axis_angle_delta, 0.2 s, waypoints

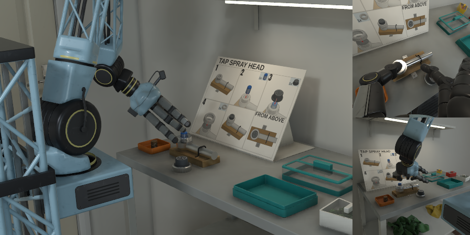R 503 193 118, 65 -34 -68, -43 -90 5, 47, tips 0 -36 176, 30 123 158, 0 34 178, -30 120 161. Camera -428 -1311 628, 51 82 -27, 84 -54 -5

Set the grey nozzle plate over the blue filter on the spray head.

position: -3.1 -3.2 -0.2; rotation: -0.03 0.09 -1.00 12.6; gripper: 4.9; thumb: 0.0 -0.1 0.0; index: 0.0 0.1 0.0; middle: 0.0 0.0 0.0; ring: 0.0 0.5 -0.4
